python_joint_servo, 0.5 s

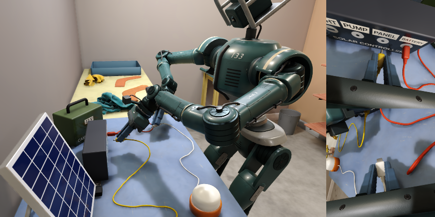R joints 72 60 -102 136 -158 34 95, 386 -72 66, 50 64 -58, 35 -77 -54, 17. L joints 75 21 -88 100 -145 79 78, 551 21 72, 66 -6 -75, -9 -100 0, 13. Torso joints 379. Base. Camera 639 756 490, -30 -87 -38, -95 32 2
right.servo_j([1.261, 1.052, -1.781, 2.375, -2.762, 0.601, 1.655])
right.gripper.move(0.017)
left.servo_j([1.304, 0.374, -1.532, 1.751, -2.531, 1.371, 1.358])
left.gripper.move(0.013)
torso.move(0.379)
base.move(0.000, 0.000, 0.000)

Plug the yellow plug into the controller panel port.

right.gripper.move(0.000)
left.servo_j([1.304, 0.365, -1.530, 1.730, -2.532, 1.360, 1.350])
left.gripper.move(0.000)
